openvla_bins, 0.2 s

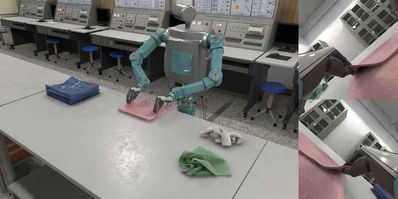R -138 16 1755, -39 89 -24, -39 -40 -83, 0, tips 15 38 125, 22 50 126, 6 50 125. L 38 74 1632, -48 86 -18, 47 42 77, 0, tips 14 -39 125, 21 -47 124, 6 -48 124. Base. Camera 1598, 0 -91 -42

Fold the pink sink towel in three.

130 128 130 126 129 130 0 128 128 128 128 128 128 128 128 128 130 128 130 126 126 128 1 128 128 128 128 128 128 128 128 128 128 128 128
